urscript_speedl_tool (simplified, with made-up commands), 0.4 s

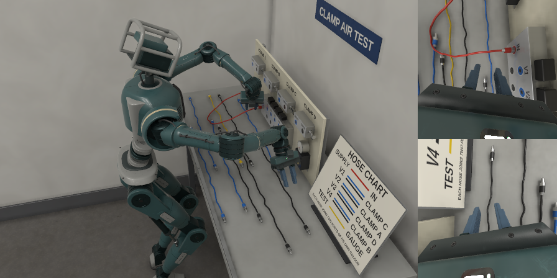R 290 1136 1290, 22 87 -44, -89 0 -45, 32. L 172 1082 1805, 2 86 51, 100 1 -5, 32. Base. Camera 1228, -2 58 82, 100 4 0

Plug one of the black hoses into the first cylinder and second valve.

right: speedl(in_tool([0.000, 0.000, 0.000, 0.00, 0.00, 0.00]), a=5)
right: rq_move(182)
left: speedl(in_tool([0.000, 0.000, 0.000, 0.00, 0.00, 0.00]), a=5)
left: rq_move(181)
set_base([0.010, -0.128, 0.000])
